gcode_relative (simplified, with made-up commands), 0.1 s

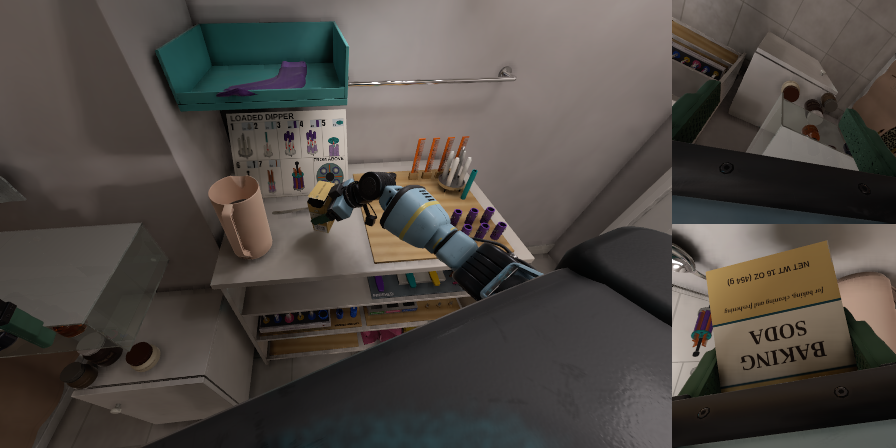R 646 -205 118, 55 52 -65, -75 66 -11, 87. L 368 348 281, 0 0 -100, 0 100 0, 110. Base. Camera 90 -30 642, 65 -26 -71, -37 -93 0

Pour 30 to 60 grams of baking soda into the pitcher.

T1 G91 G1 X8.3 Y10.7 Z17.8 A-3.4 B-1.7 C-2.8 S85.0
